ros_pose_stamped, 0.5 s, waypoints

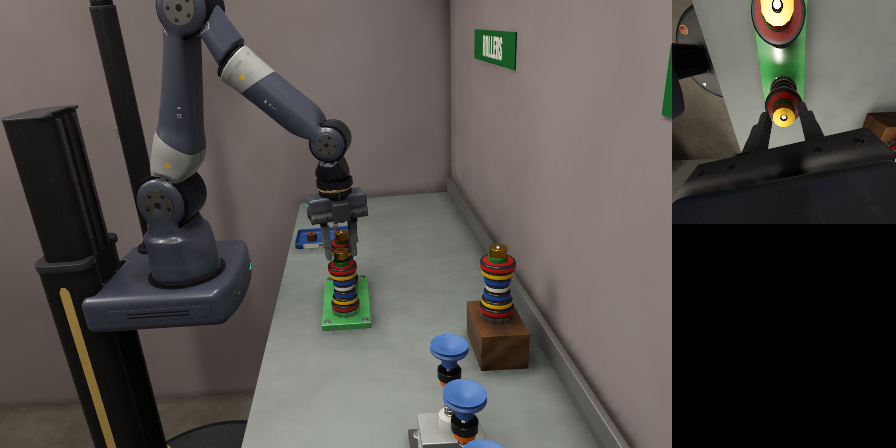R 398 -57 151, 0 0 -100, 97 24 0, 40. Base. Camera 443 -1019 580, -5 93 -36, 100 2 -9
pose: {position: {x: 0.3975, y: -0.0573, z: 0.1513}, orientation: {x: 0.615, y: 0.789, z: 0.000, w: 0.003}}
gripper: {position: 0.0396}
base: {forward: 0.0000, left: 0.0000, turn_left: 0.000}

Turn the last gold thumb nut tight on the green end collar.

pose: {position: {x: 0.3978, y: -0.0570, z: 0.1519}, orientation: {x: 0.110, y: 0.994, z: -0.001, w: 0.004}}
base: {forward: 0.0000, left: 0.0001, turn_left: 0.000}
